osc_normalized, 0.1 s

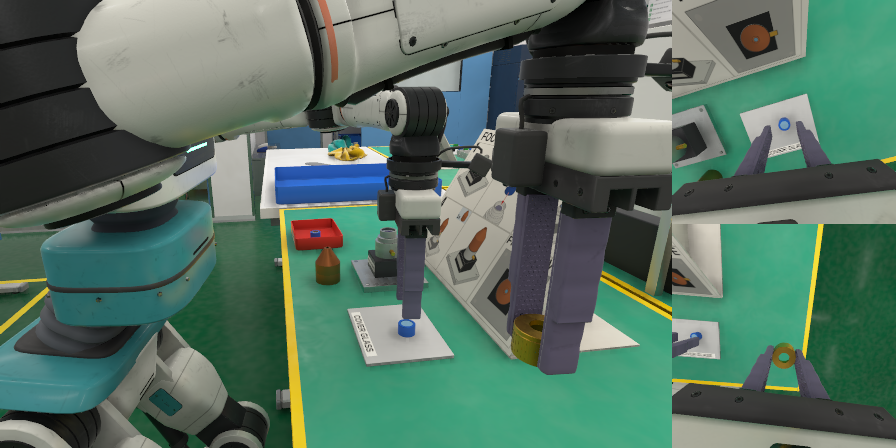R 517 -370 957, 0 0 -100, 7 -100 0, 39. L 461 -112 857, 0 0 -100, 0 -100 0, 46. Base. Camera 361 -658 1139, 0 96 -29, 100 0 -1

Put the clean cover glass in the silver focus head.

[0.000, 0.000, 0.000, 0.000, 0.000, 0.000, 0.61, -0.003, -0.001, -0.039, 0.000, 0.000, 0.000, 0.29, 0.000, 0.000, 0.000]
